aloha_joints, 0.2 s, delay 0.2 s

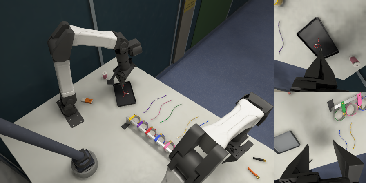R joints 0 28 69 86 89 1, 400 -297 127, -4 3 -100, 2 100 2, 75. L joints 8 8 107 60 89 29, 341 236 72, 9 -3 -100, -35 93 -6, 0. Camera -6 -369 809, 39 53 -75, 80 -60 0
[0.143, 0.132, 1.869, 1.045, 1.556, 0.504, 0.00, -0.005, 0.489, 1.196, 1.500, 1.546, 0.011, 1.00]

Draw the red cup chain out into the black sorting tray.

[0.090, 0.237, 1.918, 0.933, 1.564, 0.446, 0.00, -0.005, 0.489, 1.196, 1.500, 1.546, 0.011, 1.00]
